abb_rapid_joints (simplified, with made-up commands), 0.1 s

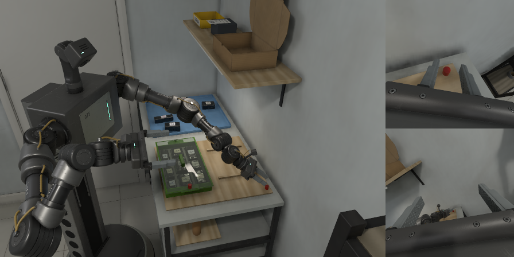R joints 72 55 -33 141 -60 -35 -42, 536 -199 1331, 84 53 -7, 50 -82 -27, 110. L joints 68 20 -97 47 -8 -25 -80, 837 250 884, 85 -1 -53, -1 -100 0, 40. Torso joints 794. Base. Camera 860 -924 1919, -26 79 -55, 95 31 0
T_ROB_R: MoveAbsJ [72.1,54.6,-33.2,140.7,-60.2,-34.6,-41.9], v10, fine, tool0;
T_ROB_R: g_MoveTo 110.0;
T_ROB_L: MoveAbsJ [67.7,20.1,-96.8,47.0,-8.1,-25.2,-80.4], v10, fine, tool0;
T_ROB_L: g_MoveTo 40.3;
Set_torso [794.0];
Set_base [0.0,0.0,0.0];

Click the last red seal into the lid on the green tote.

T_ROB_R: MoveAbsJ [72.1,54.6,-33.2,140.7,-60.3,-34.6,-41.9], v10, fine, tool0;
T_ROB_L: MoveAbsJ [67.5,19.6,-96.9,45.9,-7.8,-24.6,-80.5], v50, fine, tool0;
